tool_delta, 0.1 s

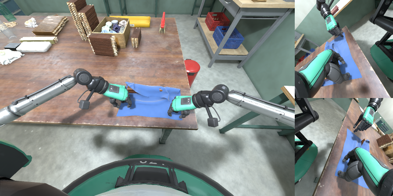R 137 505 229, -1 100 -1, -98 -1 21, 20, tips 15 22 124, 15 72 126, 6 43 74, -10 40 66, -22 39 59. L -120 475 267, 1 100 0, -100 1 -5, 20, tips 15 -22 124, 15 -71 125, 6 -43 74, -10 -40 66, -21 -39 60. Base. Head 4 52. Camera 526, 0 83 55, 100 1 0

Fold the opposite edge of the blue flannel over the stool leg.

R500500500500500500501t500499500i500500500m500500500r500500500l500500500 L511503516500501500501t500501500i500499500m500500500r500500500l500500500 B500500500
